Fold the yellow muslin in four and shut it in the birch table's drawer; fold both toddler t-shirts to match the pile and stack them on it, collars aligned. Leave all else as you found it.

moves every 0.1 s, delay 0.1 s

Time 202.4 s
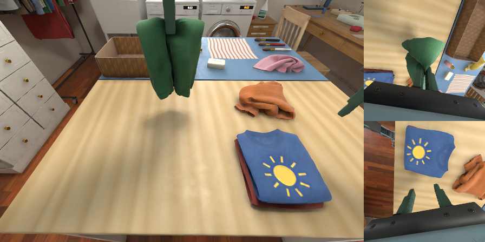C548 R581548296500600500460500592048e637521248 L493523344500597526501474597007e435496289

B475462500
B475461500
B475460499
B475461499
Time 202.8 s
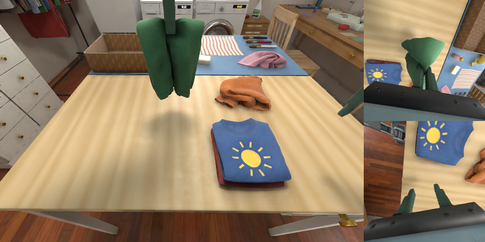C548 R581548296500600500460500592048e638521248 L493523344500597526501474597007e435496289

B475462499
B475462499
B476463499
B478464499
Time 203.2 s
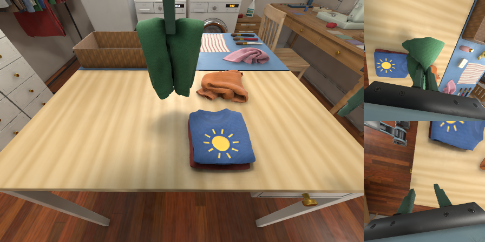C548 R581548296500600500460500592048e637521248 L493523344500597526501474597007e435496289

B479466499
B479468500
B480470500
B482473499
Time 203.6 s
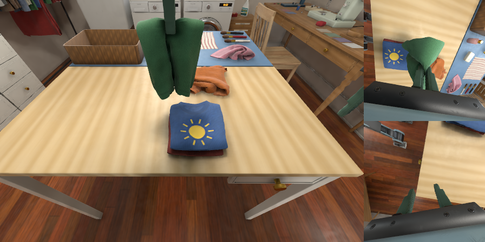C548 R581548296500600500460500592048e635521250 L493523344500597526501474597007e432496290

B484476499
B487478500
B489481500
B490485499
